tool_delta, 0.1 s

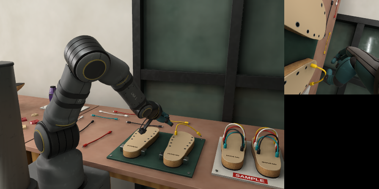R 119 359 898, 79 59 17, -16 -7 99, 9, tips 13 24 90, 14 56 92, 5 36 59. Base. Camera 454, 0 26 97, 100 1 0

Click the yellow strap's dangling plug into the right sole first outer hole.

R497501496501503501501t501499500i500500500m500501503 B500500500
